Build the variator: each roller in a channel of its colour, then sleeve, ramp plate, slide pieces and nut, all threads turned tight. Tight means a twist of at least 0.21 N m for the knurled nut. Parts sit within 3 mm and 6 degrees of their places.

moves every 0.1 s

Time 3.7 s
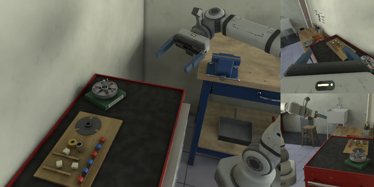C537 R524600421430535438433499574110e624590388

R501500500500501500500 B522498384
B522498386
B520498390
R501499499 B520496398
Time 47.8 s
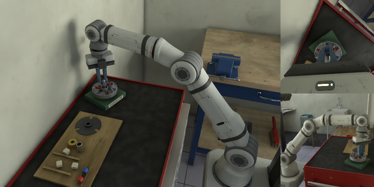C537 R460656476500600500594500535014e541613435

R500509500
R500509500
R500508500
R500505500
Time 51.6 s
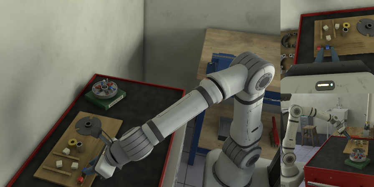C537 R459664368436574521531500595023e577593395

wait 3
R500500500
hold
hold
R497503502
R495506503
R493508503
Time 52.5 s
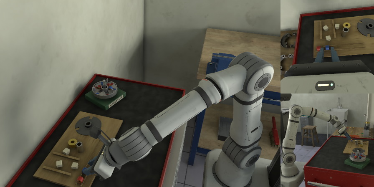C537 R458665369436574520530500595023e575593394

R492509503
R492509503
R493508502
R496504501
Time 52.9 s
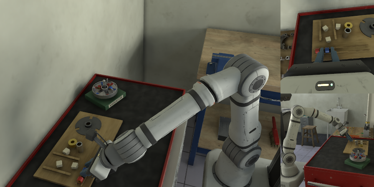C537 R455668370436574521531500595023e572594394

hold
R500500500
R500500500500500500487
hold
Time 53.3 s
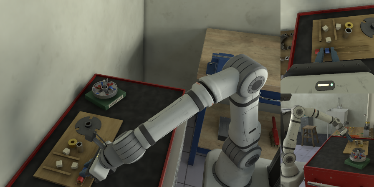C537 R454669370436574521530500595022e572594393

hold
R500500500
hold
hold
R500500500500500500496
R500500500500500500505
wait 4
R500493502500501500500
R500485507499504499500
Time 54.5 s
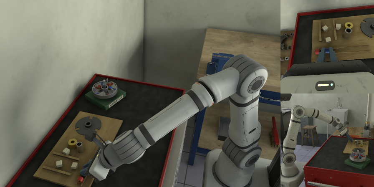C537 R454668370436574521531500595014e572594393

R500479523498514495500
R501478539497523492500
R501480549495529490500
R501483553493532490500
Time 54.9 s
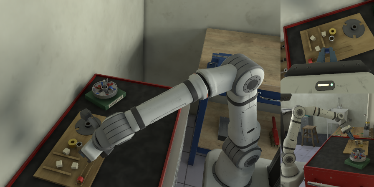C537 R455660384451581533557500582014e569595395

R501486553492533491500
R501488553491533492500
R501489553490533493500
R501490554490532494500
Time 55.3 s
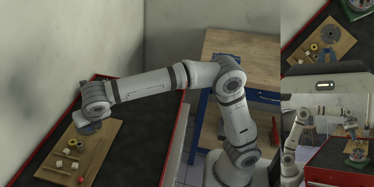C537 R455655404476589538586501552014e559598399

R501492553489532495500
R502492553489532497500
R501494553489532499500
R501495552489532500500
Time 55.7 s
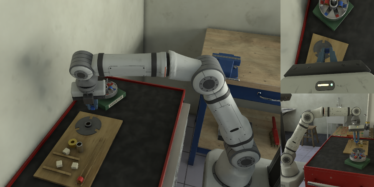C537 R456651426498596528600500507014e549603409

R501497552488532501500
R501498552489531503500
R501501550490530504500
R502503546491528505500
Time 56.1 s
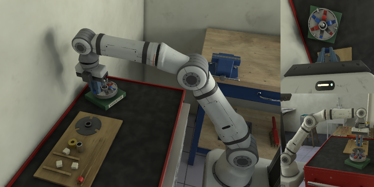C537 R457650451504600508590500456014e542609421

R501508536493522504500
R501510525495515503500
R500508512498507502500
R500503504500502501500
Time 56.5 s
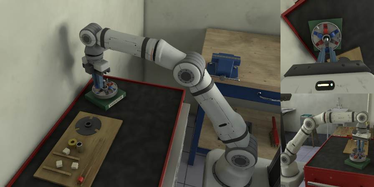C537 R457653462501600500577500437014e542611428

hold
R500500499
hold
hold
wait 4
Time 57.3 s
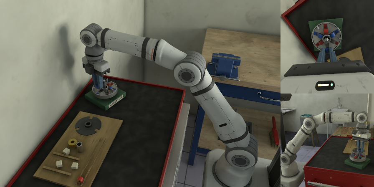C537 R457654462500600500577500436014e542610428

R501504500
R501508500
R501510500
R500509500
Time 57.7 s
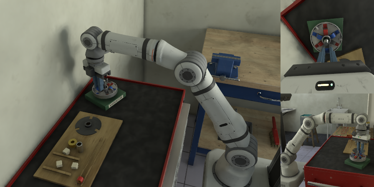C537 R457657462500600500577500436014e543610428

R500509500
R500508500
R500505500
R500502500
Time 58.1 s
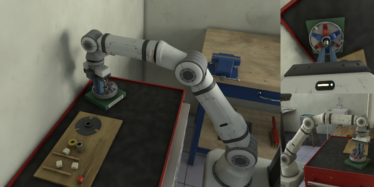C537 R457660462500600500577500436014e543610428

hold
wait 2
R500500500500500500510
hold
R500494500
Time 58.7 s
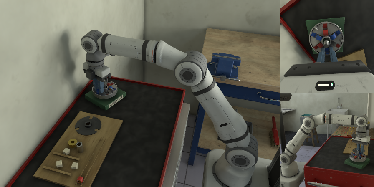C537 R457660462500600500577500436019e543610428

R500483501
R498474493501495500500
R499471477505487498493
R500478461508479497500
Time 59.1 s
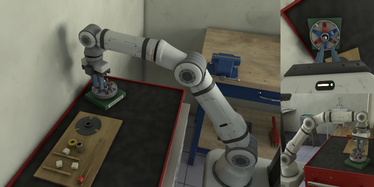C537 R457652458502600502582500443023e542610426

R500488451509474496500
R501494448510472496507
R500497447511471497500
R500499447511471498500
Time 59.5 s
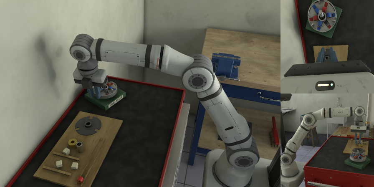C537 R457649437503598519598501480022e546605413

R501501447511471499500
R501503447511471500500
R501503447510471501500
R500504447510471503500
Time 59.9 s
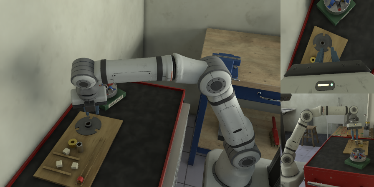C537 R457649417494594532599500517023e554600402

R500505446510471504500
R501506445510470505500
R501507445509470506500
R501509445508470508500
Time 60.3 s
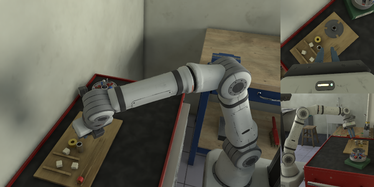C537 R457652394473588540582499557023e563597395

R500511445507470509500
R500513446506470509500
R500515448505471509500
R501517457504476508500
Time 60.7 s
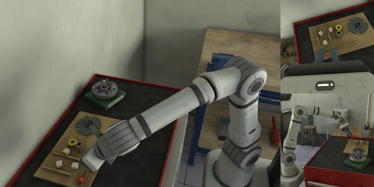C537 R457658368444577529545500589023e571594392

R501518470502483506500
R500514483500491503500
R499508493500496501500
hold
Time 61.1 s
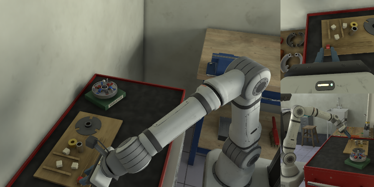C537 R457663359435573521530500595023e573594391

hold
R500500501
hold
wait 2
R497503502
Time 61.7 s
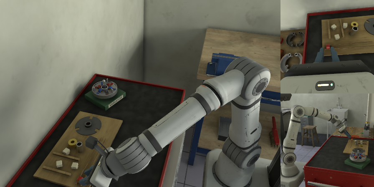C537 R457664360435573521530500595023e573594391

R494506504
R492508505
R492509505
R492509504
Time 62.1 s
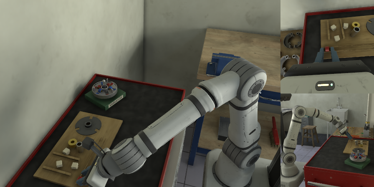C537 R454667362435573521530500595023e570595390

R492509503
hold
hold
hold
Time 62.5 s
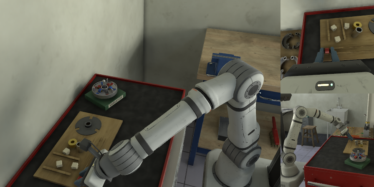C537 R452669362435573521530500595023e568596390

R500500500500500500487
R499501500
hold
hold
hold
R500500500500500500496
R500500500500500500505
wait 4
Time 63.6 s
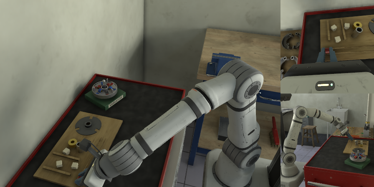C537 R452669362435573521530500595014e568596390

R500494502500501500500
R501487506499502499500
R502480520498505496500
R504477535497509493500
